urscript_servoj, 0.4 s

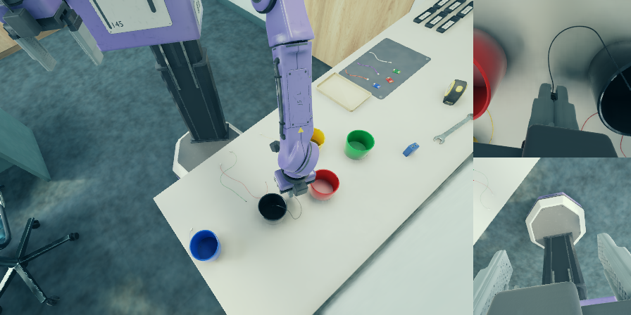R joints 148 19 63 97 111 102 -151, 411 -32 448, 0 0 -100, 0 -100 0, 94. L joints 109 29 10 70 -17 -48 27, 556 408 40, -1 0 -100, 30 -96 0, 5. Torso joints 816. Camera 837 334 735, -50 -11 -86, 1 99 -13
servoj([2.5794, 0.3342, 1.0921, 1.6856, 1.9381, 1.7850, -2.6322]) # right
rq_move(0) # right
servoj([1.8955, 0.5116, 0.1700, 1.2244, -0.2896, -0.8326, 0.4782]) # left
rq_move(242) # left
set_torso([0.816])

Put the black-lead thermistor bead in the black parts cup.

servoj([2.5794, 0.3351, 1.0920, 1.6864, 1.9382, 1.7847, -2.6322]) # right
servoj([1.8481, 0.4802, 0.1546, 1.2389, -0.2809, -0.7529, 0.5407]) # left
rq_move(255) # left
